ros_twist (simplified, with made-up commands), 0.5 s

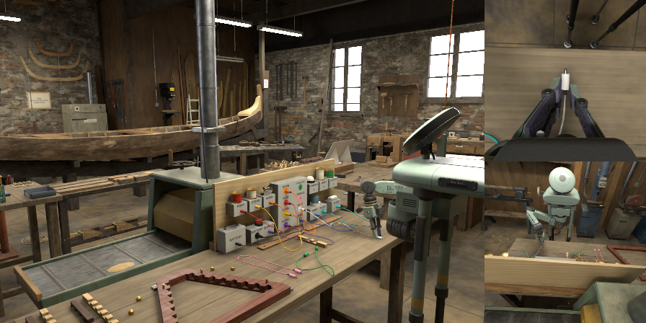R 435 -182 23, -23 0 -97, -1 100 1, 13. Base. Camera -389 1554 698, 71 -69 -16, -70 -72 -2

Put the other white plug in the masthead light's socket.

twist: {linear: {x: 0.014, y: -0.005, z: 0.195}, angular: {x: 0.00, y: 0.00, z: -0.10}}
gripper: {position: 0.008}
cmd_vel: {linear: {x: 0.000, y: 0.000}, angular: {z: 0.000}}
